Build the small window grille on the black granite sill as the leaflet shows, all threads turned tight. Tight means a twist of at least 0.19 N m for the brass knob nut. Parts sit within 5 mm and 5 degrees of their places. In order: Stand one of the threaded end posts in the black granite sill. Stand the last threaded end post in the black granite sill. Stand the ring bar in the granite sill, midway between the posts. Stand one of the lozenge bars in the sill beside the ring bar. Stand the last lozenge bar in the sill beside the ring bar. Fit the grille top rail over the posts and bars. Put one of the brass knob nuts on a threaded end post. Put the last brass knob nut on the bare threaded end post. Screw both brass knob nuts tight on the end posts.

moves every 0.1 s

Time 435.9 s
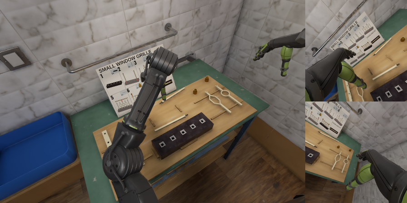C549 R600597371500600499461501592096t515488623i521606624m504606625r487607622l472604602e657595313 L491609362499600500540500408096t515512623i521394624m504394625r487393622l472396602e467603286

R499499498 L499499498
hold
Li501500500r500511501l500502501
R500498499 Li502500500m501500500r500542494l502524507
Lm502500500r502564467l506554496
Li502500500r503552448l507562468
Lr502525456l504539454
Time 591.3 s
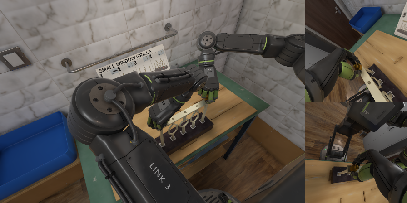C549 R545624359500600499503499400022t515528625i524565626m506565625r490540566l478540559e611579366 L493623329500600500595500530020t514471625i524436626m506436626r490460566l479461559e472546284

Rt500506498i500497499m500498499r500500499 L500499498t502487496i499508497m500505497r500500498l500500498
R500499499500501500500t501515496i499494498m500496498r500500497l501500498 L500499499500501500500t503480493i498510496m500507496r500500497l501500497
R500499499500509500500t502524492i498491496m500493496 L500499499500509500500t502485495i498509497m500505498
R501499499500519500500m500492496r500500497l501501497 L500499499500519500500t502485495i498510497m500506498r500500497l501499498
R501499499500531500500i498489497m500490496r500500497e528497499 L500499499501532500500t502486496r500500497l501499498
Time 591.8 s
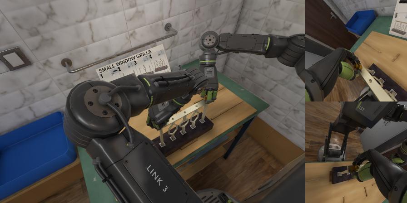C549 R545624359501600499492499400017t514531624i523563625m506564625r490540563l479540557e614579366 L493623329500600500598500519018t515469624i524436625m506437624r490460563l479461556e471546282

R500498498500544500500t502514496i499492498m500492497l501500498 L500499498500544499500l500500498
R500498498500551500500r500500497l500500498 L500499498500551499500r500500497l500500498
R500499499500553500500t503517495i499491497l500500498e546495491 L500499499500553500500t501483495i498512497m500507498l500500498
R500499499500552500500t504519494m499490497r500500497l500500498 L500499499500551500500t501480493i498513496r500499497l500499498
R500499499500549501500t504522493i498490497m499489496r500501497l500501498e533486488 L500500499500548499500t501478492i498514496m500508497l500499498
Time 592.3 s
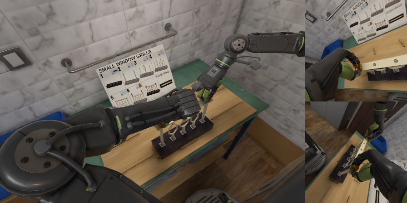C549 R545624359501600499411500454017t514531624i524562625m506564625r490540559l479540553e637576362 L493623329500600499569499427017t516469624i524437626m506437625r490460558l479460552e457548266

R500499499500546501500t504520493m499490496l500501498 L500500499500546499500t501480493i498513496
R500499499500541501500t503518495i498492498m500492497l500501498e516482491 L500500498500541499500t501479493r499499499l500499499e480515464
R500499499500538500500t503518494i498491497r499501499 L500500499500538499500t501480493l500499499
R500499499499537500500t503517495 L501499500500537500500t501485495i498510496m500505498r500499499
R500499499499537500500t503515495i499493497m500493497 L501500499500536500500t501483495i498511497m500506498r500499499
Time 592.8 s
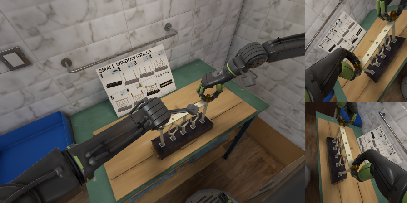C549 R545624359500600499403500526018t514531624i523562625m506564625r490542557l478541551e645567358 L493623329500600499501499400017t516470624i524437626m506438624r490458557l478458551e446556248

R500499500500536500500i499493498r500501499e488483500 L502500499500536499500t500485495i498510497m500505498e493510486
R500499500500536500500t503517495i499492498m500492497 L502499499500536499500t499483495r500499499
R501499500500536500500t504520494i499491498m500491497r500501499 L503499499500537499500t497481493i498512496m500505498e492524499
R501499500500536500500t505522492i498490497m499490496 L503499500500537500500t497479493i498513496m500506498e491535506
R500499501500539500500i498491497 L503498499500539500500t495478492i498513495e494537513
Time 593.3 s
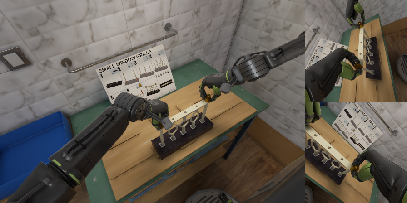C549 R545624358500600500441500580017t513531624i524561625m506564625r490543556l478542551e635560359 L492623329499600499439499421016t520469624i524437626m505439624r490457556l478458551e442567245

R501499501500544500500 L503498498500545499500
R502499500500549500500t508522492e448486502 L504498498500550499500t493479492
R502499500500552500500 L504498498500553500500
R502499501500554499500e446494498 L504498498500555500500
R503500501499555499500t513522493e450487491 L504498498499556500500t489480493i497515495
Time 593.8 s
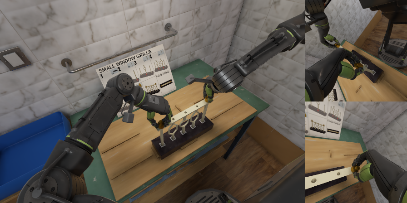C549 R544624358499600500528500596014t506532623i524558624m506564625r490543556l478542551e609554360 L492623330500600501400500501013t526467623i524435626m505441624r490457556l478458551e445578260

R503499500500552499500t517521493i498495498e456479484 L503497497499553500500t485481493i497517495
R504499499500543499500t520521494i498498499e467481484 L503497496499543501500t482482493i498517495m502502499
R505499498500531500500t521519494i499500499m500490496e478487487 L502497495499531501500t481485494i499515496m502500499
R503498499499516500500t519518495i498496499m500492497e489494493 L502496495499517501500t481488496i500513497m502498500
R501499499499506500500t517516495i498492497m500496498 L502497498t484489496i499508497
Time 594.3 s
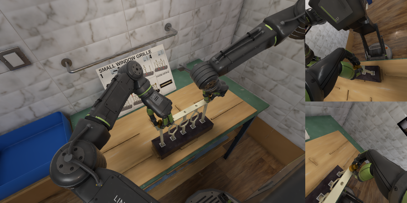C549 R545624358501600501574499567013t511534623i524565626m506559623r490543556l478542551e594545352 L492623328501600500415500553013t521468624i524443625m506438625r490457556l478458551e452578275

Rt514517495i497486496 Lt488490497i500501500
Rt514515495i497485495 Lt491492497i500497500
Rt509510497i498490497m500498500 L505498503500502501500t494495498i500498500m500502499
R499499502499501501500t502503499i500498499m500499500 L505498502500502501500t498498500i500501500m500501500
Rt500499500i501502500m500502500 L504498502t499501500i500501500m500498500
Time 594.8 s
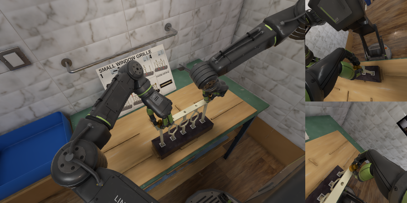C549 R545624358500600502575499566014t509533623i524565625m506559623r490543556l478542551e594546352 L492623328501600500416500555015t523470625i524442625m507438625r490457556l478458551e452578276

R499499501499500501500t501497500i500505500m500504500 L503498502500500501500t498503500i500498500m500496500
R499499501499496500500t503494500i500506500m500507500r500500501l500500501 L503498501500496501500t496505500i500492500m500493500r500500501l500500501
R500499500499488500500t506493501i500503500m500508502r500500503l500500503 L502499501500488501500t493506499i500490500m500495500r500500503l500502504
R501500499499479500500t507494501m501507502r500499503l500499503 L502499500500479502500t492504499i500490500r500503505l500501503
R502499498500466500500t505497501i500499500m501503502r500498507l501498506 L501499498500467501500t495501500i500495501r500502506l501502505e485497473
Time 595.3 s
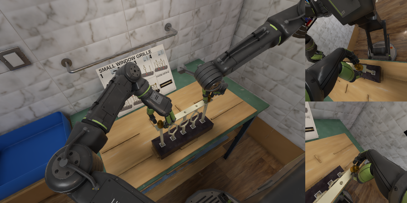C549 R545624359500600501557499582030t514524624i524570625m506569625r490542559l478541554e596545353 L493623330500600500406500533031t516477624i524431625m507431625r490459560l478459554e450579272

R501499498500457501500t502500501r500499504l500499503 L501498497500457501500i500499501r500501503l500500503
R501498498500453500500t500501500r500500504l500500503e538499505 L501499497499452501500r500500502l500500503
R501499499500455500500t499506500i500495500m500495500r500499504l501499503 L501499499500455500500t500495500i500505500m500504500r500500504l501501504
R502499500500463500500t499506500l501499503 L501499500500463500500t500494500i500506500l501501503e491493471
R502499500500473500500i500495500m500495500 L501499500500472500500i500506500m500504500
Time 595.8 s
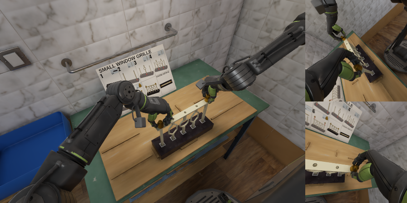C549 R545624359500600501483499599022t515528625i524565625m507565625r490540566l479539559e615546356 L493623329499600499410499457023t514473625i524435626m507435625r490460565l479461559e443576254

R501500500500484500500t500501500i500499500m500499500 L501499500500484500500t500501500i500505500m500504500
R501500500t501509497i499496499m500496498r500501498l500500499 L501499500500494500500t501495499i500501499m500501500
Rt501518494i498492498m499493497r500500497l501500497 L501499499500500500500t502488496i499504498m499503498r500500498l500500498
R501499500500505501500t501523492i498490497m499490496 L501499499500505500500t502483496i499505498m499504498r500500497
R501499500500515501500t501521493r500500497l501501497e483494497 L502499499500514500500t502487497i499505499l501500497
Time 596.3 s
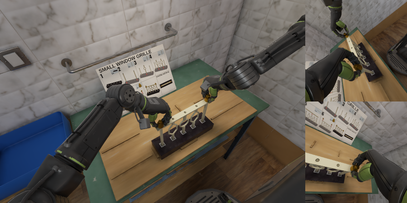C549 R545624359499600500479500598017t515531624i523562625m506563625r490540564l479539557e619547356 L492623329500600499411499453018t514471624i523437625m506437624r490460564l479461558e442575251

R502499500500523500500t502522493i499490497m500489496r500500497l501500497 L503498499500523500500t502487496i499506498m500505498r500500497
R502499500500527500500r500500497 L502498500500527500500t502485496i499507498m500505498r500500497l501499497
R502499500500528500500r500500497l500500498 L502499500500528499500t500483494i499509497m500506497e508503524
R502499500500528500500t507522492i498493497m499488495r500500497l500500498 L503498500500528500500t498481494i499510497m500507497r500500497l500500498
R503499500500528500500t509521493i498494498l500500498 L503498499501528500500t495481493l500500498
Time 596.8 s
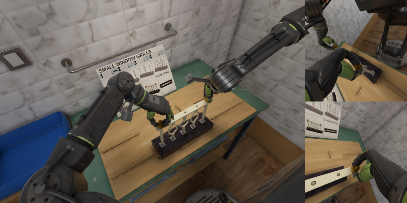C549 R544624359499600501528499596015t508531623i524560624m506564625r490540559l479539553e606545354 L492623329500600500400500502016t520469624i524439625m505438624r491460560l479460554e445577262

R503499499500528500500t512520494m499489496r500501498l500501498 L503498499500528500500r500499497l500500498
R503499499500525499500t514519494e480500497 L502498500500524500500t493482494l500499498
R502498499499514500500t514518494i498492497r500501499 L503498501500514500500
Rt515516495m499491496r499501499l500501499 Lt490482494r499499499l500499499
R501499499500501500500 L503498500
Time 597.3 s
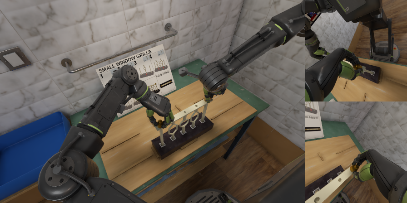C549 R545624359500600501554499584015t509533623i524562625m506562625r490541557l478541552e599545353 L492623329500600500404500529014t521469624i524440624m505439623r490459557l479459552e449579270

Rt515515495r499501499l500501499 Lt488482493i498507497m501506498r499499499l500499499
Rt515517495i497490497r500501499
Rt510511497i498493498m500495498 Lt494488496i499504498m501504498
R501498500500501501500t502502500i499498500m500499500r500500501 L503498501500501500500t499497499i500501500m500501499
Rt500498500i500501500m500502500r500499501 Lt501501500i501498501m499499500r500500501l500501501
R501499500500500500500t500496500i500503500m500504500 L503498501501499501500t500503500i500496500m499496500
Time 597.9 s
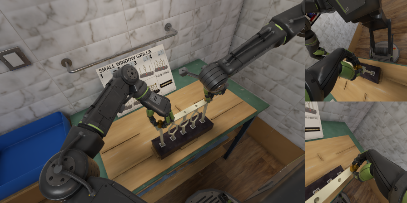C549 R545624359500600501554499584016t509532623i525564626m505562625r490541557l478542551e598545353 L492623329500600499405500530017t522470624i524440625m505438623r490458556l478458551e449579270

R500499500500498500500t501493500i500506500m500507500r500500501l500499501 L502498500501498501500t498506500i500492500m500493500r500501501
Rt504489500i500511499m501512500r500498503l500500503 L501499500500498500500t494509500i500489500m501491501r500500502l500500503
Rt505490501i499507500m501509501r500499506l500499503 L501499500t492509500i500491501m501493501r500501506l500500503
Rt504495501m501505501l501498506 Lt495505500m501495501l501501503
Rt503499501r500500503 Lt497501500
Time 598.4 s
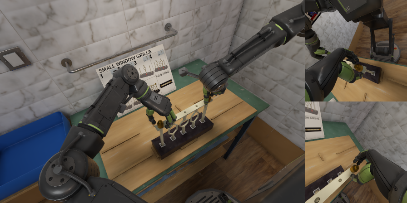C549 R545624359500600501553499585039t513520624i524574625m506574625r490540562l478540555e598545353 L493623329500600500404500528038t516481624i524428625m506428624r490459562l478459555e449579270

R502498499t502498500i500503500m500503500r500500502l500500503 L501498499t499502500i500496500m500496501r500500502l501502503
R502495499i500503500r500500502l500500502 L501495499m500496501r500500502
R502491499m500502500r500500502l500500502 L501491498r500500502l501501503
R503485500500499500500r500500502 L500485497500499500500r500500502l500500502e500491498
R506481501500497500500t500499500 L497481495500497500500
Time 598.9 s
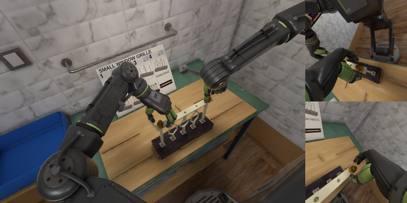C549 R545620359500600501552499585044t515518624i524576625m506576625r490540565l478539559e600543353 L492620329500600500404500528044t515482624i524424625m506424626r490459565l479461559e449576269

R513480502500494500500 L492479491500493501500
R520480504500490500500 L487480487500490501500
R526482507500486500500 L482482482501486500500
R531485509499483499500 L478485478501483500500
R534486509499482499500e556504496 L476486476500482500500e488496459
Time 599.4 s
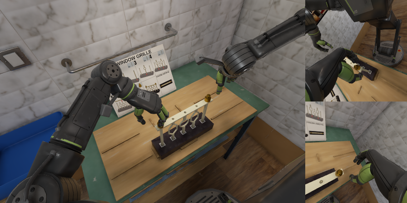C549 R556611362500600500533500594044t515517624i524576625m506576625r490540566l478539560e620541352 L484610321499600501400499506044t515483624i524424625m506424626r490459566l478461559e443573255

R534487509500482500500e556507493 L476487476500482500500e491496460
R530489508500483500500 L478489478500484500500
R525491507500486500500 L482491483500487500500
R518494506500491499500 L488494489500490501500
R511496503500495499500 L493496493500494501500
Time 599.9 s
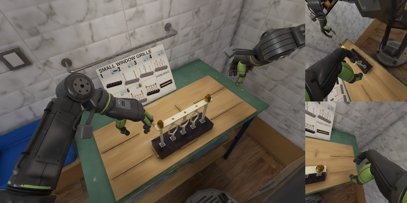C549 R571605366500600500506500600044t515517624i524576625m506576625r490540566l478539560e645546349 L473605311499600501402499479044t515483624i524424625m506424626r490459566l478461559e440573237

R505498501 L497497496
R501498500501499500500
L501499499500500500500
hold
L501499499
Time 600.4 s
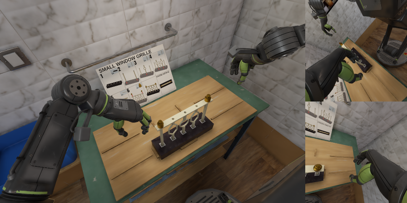C549 R572605367501600500503500600044t515517624i524576625m506576625r490540566l478539560e647547348 L472604310499600501403499477044t515483624i524424625m506424626r490459566l478461559e440573236

hold
hold
hold
hold
hold
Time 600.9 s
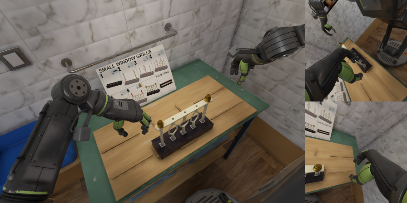C549 R572605367501600500503500600044t515517624i524576625m506576625r490540566l478539560e647547348 L472604310499600501403499477044t515483624i524424625m506424626r490459566l478461559e440573236

done
